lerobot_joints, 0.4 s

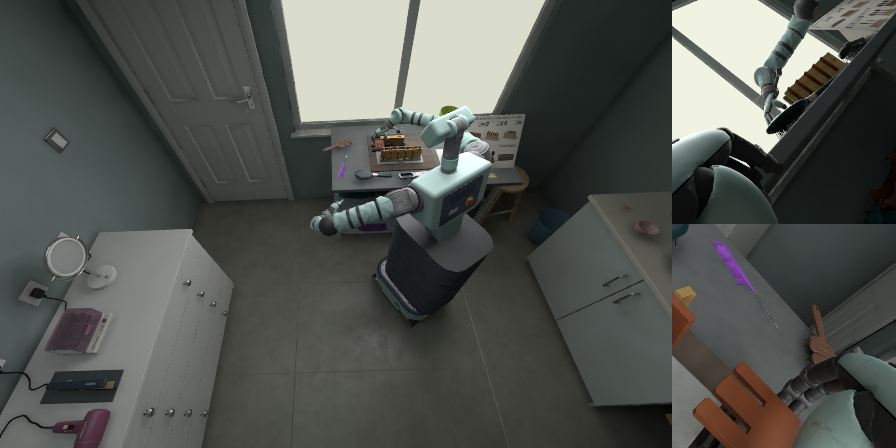R joints 79 43 -62 58 -98 62 128, 677 -150 831, 1 0 -100, 55 84 1, 49, tips 14 8 105, 18 70 106, 4 71 106. L joints 43 72 -80 77 -137 -66 -134, 463 294 708, 35 -60 -72, -25 68 -69, 57, tips 13 9 104, 13 -85 105, 5 -37 62. Torso joints 180. Base. Camera -398 812 1996, 49 -28 -82, -54 -84 -4
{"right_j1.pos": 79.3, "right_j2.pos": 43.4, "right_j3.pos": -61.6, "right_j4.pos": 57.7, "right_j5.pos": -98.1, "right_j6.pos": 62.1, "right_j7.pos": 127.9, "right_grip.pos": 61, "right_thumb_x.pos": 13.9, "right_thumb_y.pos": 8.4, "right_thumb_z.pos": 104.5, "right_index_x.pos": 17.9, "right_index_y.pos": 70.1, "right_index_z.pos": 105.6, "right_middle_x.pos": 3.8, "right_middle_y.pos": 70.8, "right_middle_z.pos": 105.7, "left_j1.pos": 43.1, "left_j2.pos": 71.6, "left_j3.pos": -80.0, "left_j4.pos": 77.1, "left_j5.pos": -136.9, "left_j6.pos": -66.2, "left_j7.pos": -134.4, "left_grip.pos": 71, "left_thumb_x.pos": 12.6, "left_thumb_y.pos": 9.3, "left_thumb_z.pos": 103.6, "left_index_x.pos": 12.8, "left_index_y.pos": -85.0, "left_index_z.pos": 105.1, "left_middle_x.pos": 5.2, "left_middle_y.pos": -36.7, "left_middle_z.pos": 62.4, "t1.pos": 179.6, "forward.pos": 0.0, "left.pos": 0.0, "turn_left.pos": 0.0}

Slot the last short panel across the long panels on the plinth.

{"right_j1.pos": 84.3, "right_j2.pos": 44.2, "right_j3.pos": -62.2, "right_j4.pos": 59.3, "right_j5.pos": -99.0, "right_j6.pos": 65.6, "right_j7.pos": 129.1, "right_grip.pos": 43, "right_thumb_x.pos": 14.7, "right_thumb_y.pos": 21.5, "right_thumb_z.pos": 103.5, "right_index_x.pos": 17.6, "right_index_y.pos": 62.3, "right_index_z.pos": 105.3, "right_middle_x.pos": 3.8, "right_middle_y.pos": 66.7, "right_middle_z.pos": 104.5, "left_j1.pos": 46.9, "left_j2.pos": 81.5, "left_j3.pos": -77.9, "left_j4.pos": 98.2, "left_j5.pos": -134.1, "left_j6.pos": -36.8, "left_j7.pos": -140.2, "left_grip.pos": 36, "left_thumb_x.pos": 12.7, "left_thumb_y.pos": -10.2, "left_thumb_z.pos": 104.6, "left_index_x.pos": 12.9, "left_index_y.pos": -63.0, "left_index_z.pos": 105.2, "left_middle_x.pos": 5.3, "left_middle_y.pos": -36.9, "left_middle_z.pos": 62.1, "t1.pos": 179.7, "forward.pos": 0.0, "left.pos": -0.2, "turn_left.pos": 0.0}
